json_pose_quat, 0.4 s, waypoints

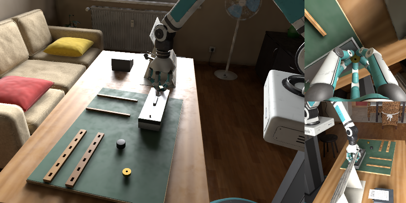R 577 -156 79, 0 0 -100, -97 -26 0, 20, tips 0 -18 146, 17 -7 147, 11 15 146, -11 15 147, -18 -4 146. Base. Camera 272 752 591, 30 -80 -53, -92 -38 5
{"arm": {"position": [0.577, -0.156, 0.079], "rotation": [0.001, 0.793, -0.609, 0.001], "gripper": 0.020, "thumb": [0.000, -0.018, 0.146], "index": [0.017, -0.007, 0.147], "middle": [0.011, 0.015, 0.146], "ring": [-0.011, 0.015, 0.147], "little": [-0.018, -0.004, 0.146]}, "base": [0.000, 0.000, 0.000]}

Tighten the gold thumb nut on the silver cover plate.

{"arm": {"position": [0.577, -0.155, 0.079], "rotation": [0.002, 0.677, -0.736, 0.001], "gripper": 0.023, "thumb": [0.000, -0.019, 0.146], "index": [0.019, -0.008, 0.147], "middle": [0.012, 0.016, 0.147], "ring": [-0.012, 0.016, 0.147], "little": [-0.019, -0.005, 0.146]}}
